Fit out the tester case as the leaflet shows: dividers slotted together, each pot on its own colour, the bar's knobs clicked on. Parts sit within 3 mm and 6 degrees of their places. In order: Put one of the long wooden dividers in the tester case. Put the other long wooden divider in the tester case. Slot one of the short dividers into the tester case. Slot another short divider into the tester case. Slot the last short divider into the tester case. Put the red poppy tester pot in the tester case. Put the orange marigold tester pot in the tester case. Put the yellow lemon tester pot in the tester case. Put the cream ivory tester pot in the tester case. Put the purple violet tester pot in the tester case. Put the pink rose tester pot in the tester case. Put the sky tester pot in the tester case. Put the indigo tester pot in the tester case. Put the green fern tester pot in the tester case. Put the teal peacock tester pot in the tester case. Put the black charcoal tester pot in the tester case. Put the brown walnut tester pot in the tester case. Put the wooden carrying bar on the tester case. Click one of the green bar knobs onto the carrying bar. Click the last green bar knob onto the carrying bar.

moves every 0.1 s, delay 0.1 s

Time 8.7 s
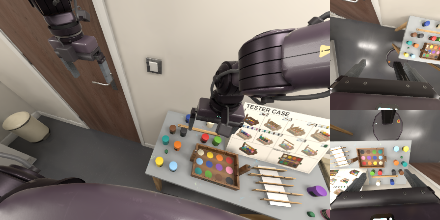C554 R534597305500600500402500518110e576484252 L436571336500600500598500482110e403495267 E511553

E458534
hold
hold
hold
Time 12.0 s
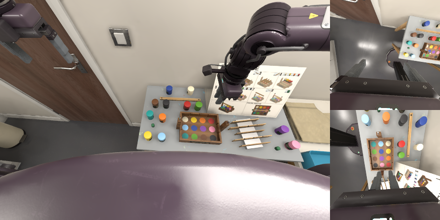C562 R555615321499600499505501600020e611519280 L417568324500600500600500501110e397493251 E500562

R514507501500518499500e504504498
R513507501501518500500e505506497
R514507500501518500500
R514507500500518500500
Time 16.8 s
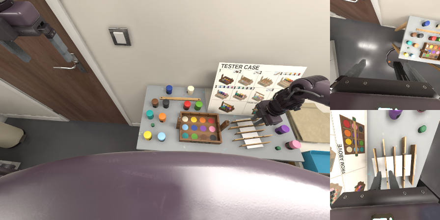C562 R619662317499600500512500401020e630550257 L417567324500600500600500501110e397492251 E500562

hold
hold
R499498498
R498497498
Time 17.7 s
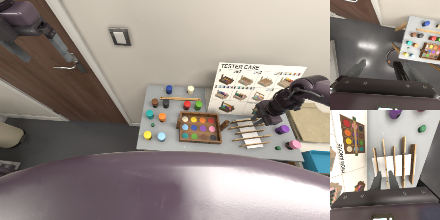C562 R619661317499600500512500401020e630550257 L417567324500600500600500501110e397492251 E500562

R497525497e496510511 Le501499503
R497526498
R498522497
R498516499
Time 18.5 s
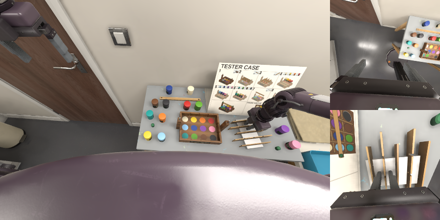C562 R618677316500600500513500401020e628555263 L417567324500600500600500501110e397492251 E500562

R500499499500500500480
hold
R499499499
hold
hold
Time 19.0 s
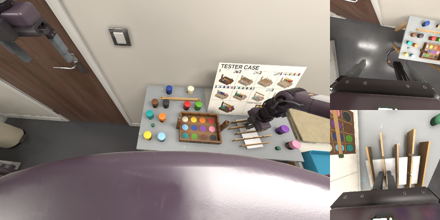C562 R618677316500600500513500401005e628555263 L417567324500600500600500501110e397492251 E500562

hold
R500497499
R499489499
R499480499
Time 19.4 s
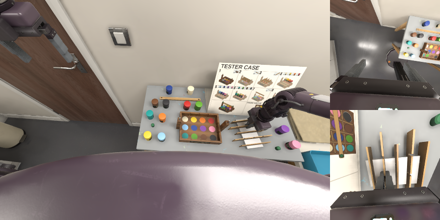C562 R618676316500600500513500401004e628555263 L417567324500600500600500501110e397492251 E500562

R498469499
R493463502
R478470513500502501500
R462480522500504501500
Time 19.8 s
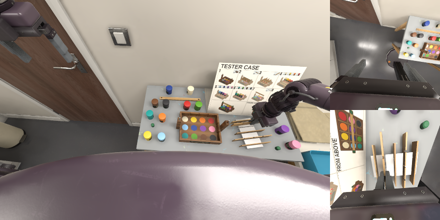C562 R615663318500600500512500401004e630552257 L417567324500600500600500501110e397492251 E500562

R453488524500504501500
R449492519500504502500e488497532
R446493509500505502500
R445492499500505502500
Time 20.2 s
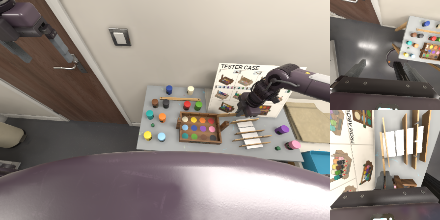C562 R594658327498600500506500400004e626552267 L417568324500600500600500501110e397493250 E500562

R445492492500504503500
R446492490500504503500
R446493491500504502500
R447496492500504502500e483502526
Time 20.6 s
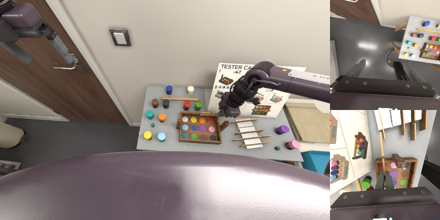C562 R570655324494600501499500400004e622553276 L417568324500600500600500501110e397493251 E500562

R451505492500504502500
R459515493500503502500
R476519495
R493517498
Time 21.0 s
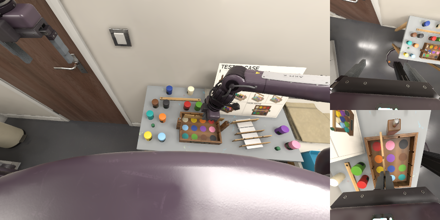C562 R551660321492600500494500400004e614556286 L417568324500600500600500501110e397493250 E500562

R500511498
R501505498
hold
hold
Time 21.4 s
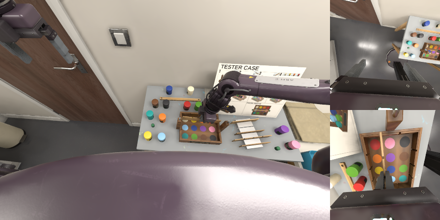C562 R550664321492600501494500400004e612559288 L417568324500600500600500501110e397493250 E500562

hold
hold
hold
R502500499
hold
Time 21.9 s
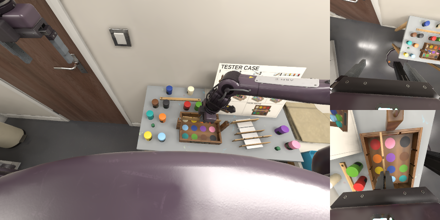C562 R550664321492600501494500400004e612559288 L417568324500600500600500501110e397493250 E500562

hold
hold
R500500500
R500503500
R500505499
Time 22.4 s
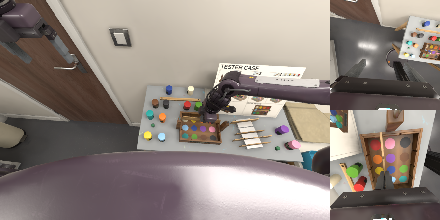C562 R550664321492600501494500400004e612559288 L417568324500600500600500501110e397493251 E500562

R500505499500501500500
R500505499
R500505499
R501504499
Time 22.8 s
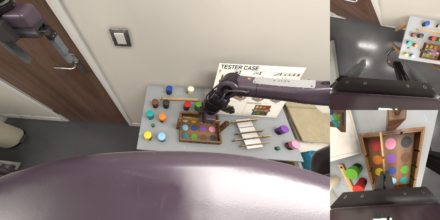C562 R550667321492600501493500400004e612560288 L417568324500600500600500501110e397493250 E500562

R502502499500500499500
R501502499500500497500
R500504499500500496500
R500505499500500495500
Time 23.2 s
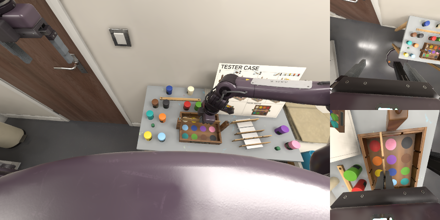C562 R550668321494600500493500400004e610561289 L417568324500600500600500501110e397493251 E500562

R500504499500500495500
R499504499
R500505499500500499500
R500505499500500499500
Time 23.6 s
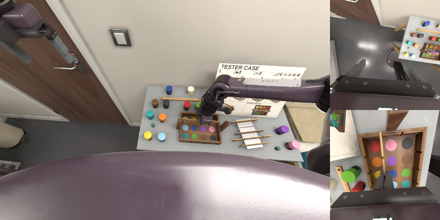C562 R550671321500600500493500400004e607563292 L417568324500600500600500501110e397493250 E500562

R500505499
R500505499
R500505499
R500505499
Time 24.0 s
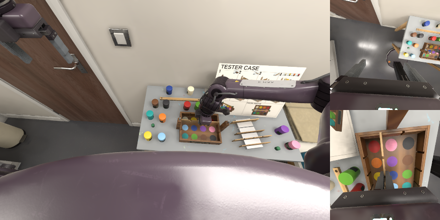C562 R550673321501600500493500400004e606564293 L417568324500600500600500501110e397493250 E500562

R500504499
R500504499
R501505499
R501505499e497499503
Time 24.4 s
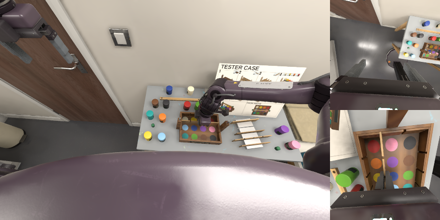C562 R550675321501600500493500400004e605565293 L417568324500600500600500501110e397493250 E500562

R500503499
hold
hold
R501499499500500500517
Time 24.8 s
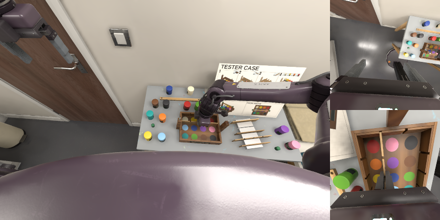C562 R550677321501600500493500400004e604565294 L417568324500600500600500501110e397493250 E500562

hold
hold
R500500499
hold
hold
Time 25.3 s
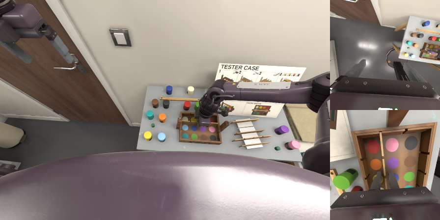C562 R550677321501600500493500400021e604565294 L417568324500600500600500501110e397493250 E500562

R500498499
R500489499
R501477499
R504463498
R508453496
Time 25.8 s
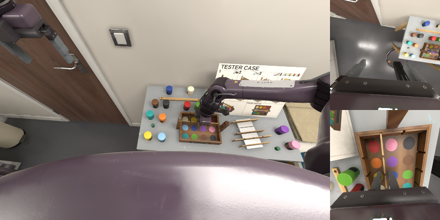C562 R550672321501600500493500400021e606563293 L417568324500600500600500501110e397493250 E500562

R516451494
R527455490500499500500
R538465487500497500500e529479466
R546476484499495500500
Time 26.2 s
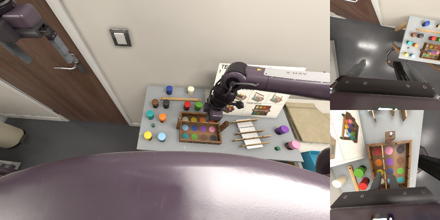C562 R557652319500600501494501400021e616553285 L417568324500600500600500501110e397493250 E500562

R550486482499495500500
R551493483500496500500
R552496482500496500500
R552497482500496500500
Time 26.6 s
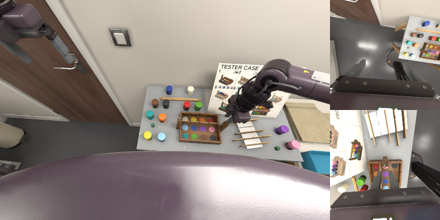C562 R578644312500600500501500400021e628550264 L417568324500600500600500501110e397493251 E500562

R552498483500496500500
R552498483500495500500
R551503482500495499500
R548511483500495499500
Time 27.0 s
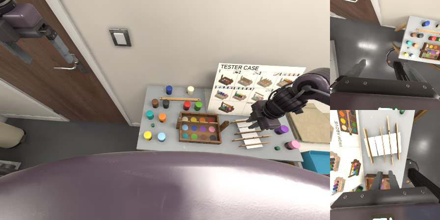C562 R602644305499600500508500400021e632550242 L417568324500600500600500501110e397493251 E500562

R537525487
R524538491500499500500
R512536496
R503524499
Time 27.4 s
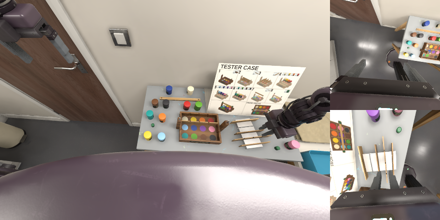C562 R619655300499600500512500401021e632551236 L417568325500600500600500501110e397493252 E500562

R499513499
R499505498
hold
hold
